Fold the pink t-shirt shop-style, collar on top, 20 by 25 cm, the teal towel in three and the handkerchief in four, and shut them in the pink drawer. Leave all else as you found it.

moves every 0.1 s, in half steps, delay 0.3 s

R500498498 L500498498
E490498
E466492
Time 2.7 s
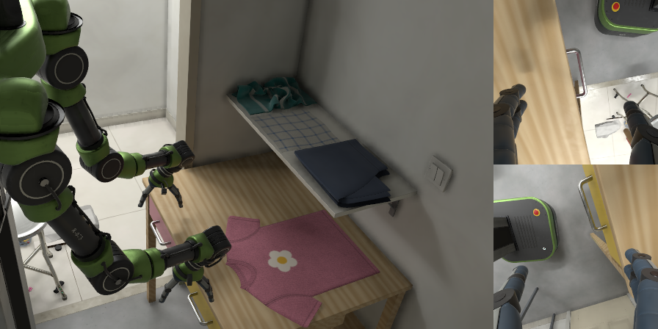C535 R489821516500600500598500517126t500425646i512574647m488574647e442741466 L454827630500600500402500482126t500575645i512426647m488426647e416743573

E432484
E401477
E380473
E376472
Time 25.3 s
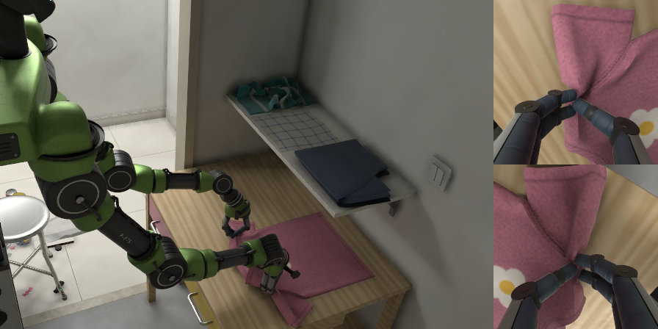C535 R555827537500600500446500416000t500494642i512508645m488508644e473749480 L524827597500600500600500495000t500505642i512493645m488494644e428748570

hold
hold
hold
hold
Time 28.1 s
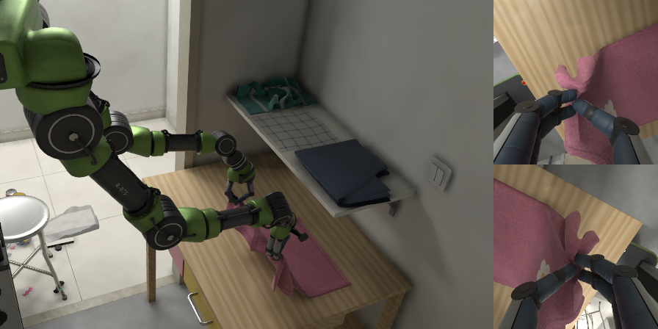C535 R555789537500600500446500416000t500494642i512508645m488508644e472714479 L524789596500600500600500495000t500505642i512493645m488494644e426714569

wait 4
R488482496 L487482495
R477468493501500498500 L477468493
R469456491 L469456491501500498500
R463452488499498497500 L465452489
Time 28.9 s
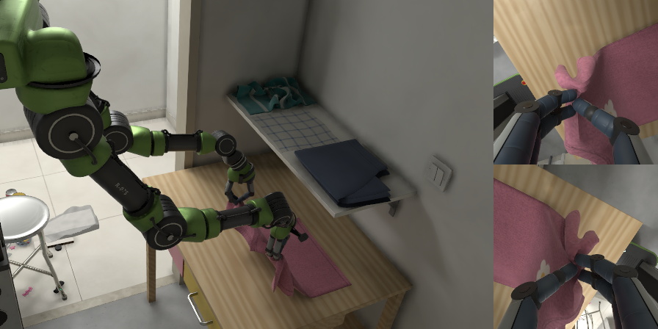C535 R555789537500600500446500416000t500494642i512508645m488508644e472714479 L524789596500600500600500495000t500505642i512493645m488494644e426713569

R463448488501498498500 L463450490501502498500
R462448487501498498500 L461450489501502498500
R462448487501498498500 L461448489501502498500
R459446488501498498500 L459446488501502498500
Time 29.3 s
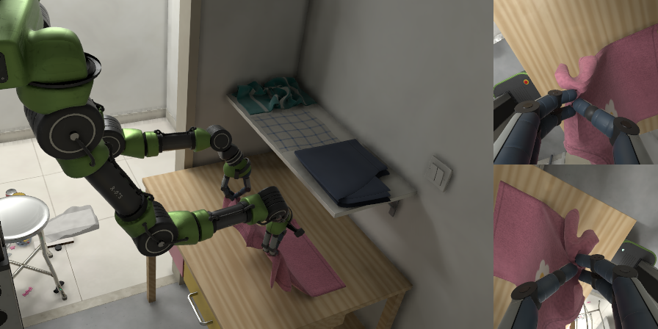C535 R550782535501600501446501416000t500494642i512508645m488508644e466718476 L520782595501600500600499495000t500505642i512493645m488494644e420717567

R455444486501498498500 L457444487501502498500
R454442485501498498500 L454442485501502498500
R452444484499496497500 L452442484501502498500
R450444483500496496500 L449444485501502498500
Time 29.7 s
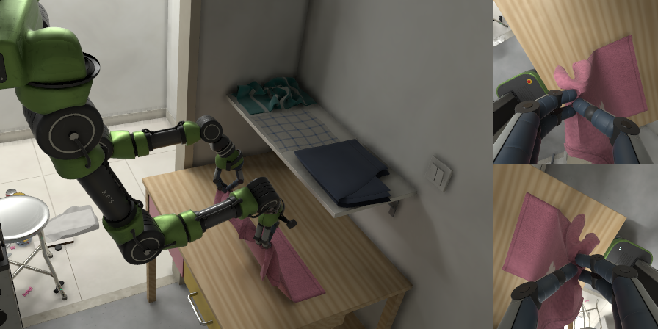C535 R544773533502600502447502415000t500494642i512508645m488508644e459721472 L513773593503600501600497493000t500505642i512493645m488494644e412721565

R450444483 L449446485501502498500
R447446484501498498500 L449446485501502498500
R447446484501498498500 L449446485501502498500
R447448484501498498500 L447448484501504498500
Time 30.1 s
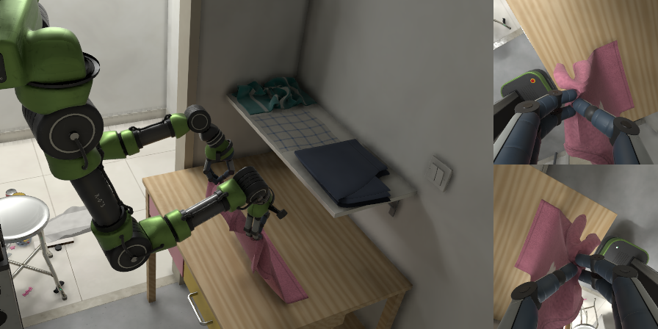C535 R535762530505600502449504414000t500494642i512508645m488508644e452724469 L504762590505600502600496492000t500505642i512493645m488494644e404724562

R447450482501498498500 L446450483
R446452483501498498500 L446452483503502499500
R446454483501498498500 L447454484503502499500
R447456484501498498500 L447456484501502498500
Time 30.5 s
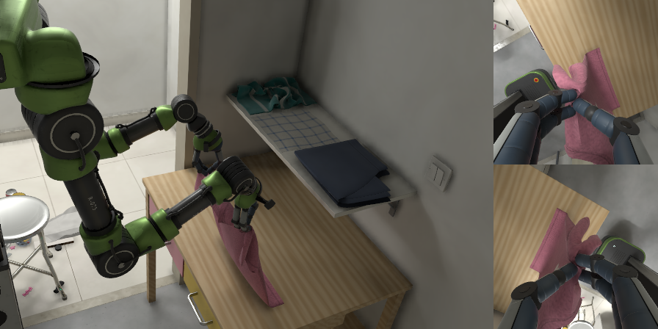C535 R526753528506600503450506414000t500494642i512508645m488508644e445726465 L495753588506600503599494491000t500505642i512493645m488494644e397726560

R447456484501498498500 L447456484501502498500
R447458484502496496500 L447458484501502498500
R447460484 L447460484501502498500
R447464484501498498500 L447464484501502498500
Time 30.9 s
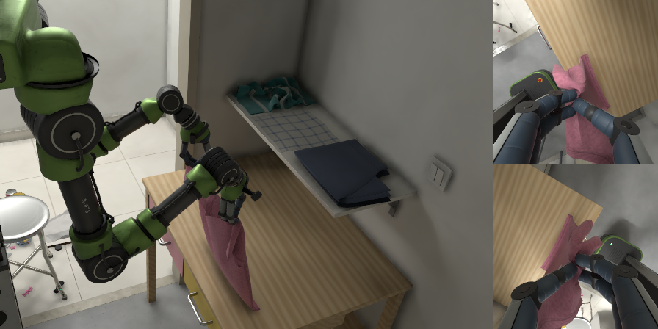C535 R516744525508600504451507413000t500494642i512508645m488508644e440727462 L486744585508600504599493489000t500505642i512493645m488494644e391727557

R449466485501498498500 L449466485503502499500
R451468486 L451468486503502499500
R454470488501498498500 L453470487501502498500
R457472487501498498500 L456472489501502498500
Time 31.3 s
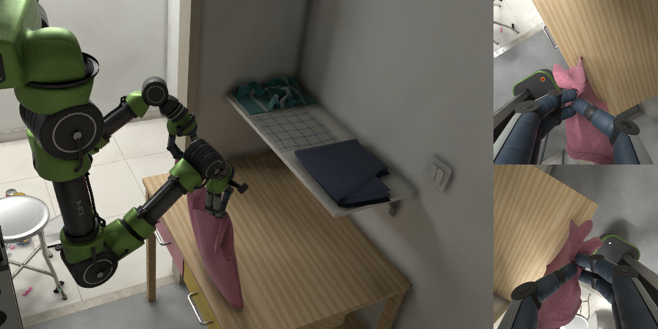C535 R507737522510599505453509412000t500494642i512508645m488508644e434727458 L476737582509599504599491488000t500505642i512493645m488494644e384727555

R457474487 L458474490501502498500
R459476488501498498500 L461476489501502498500
R463480490 L461480489501502498500
R466482492501498498500 L465482489
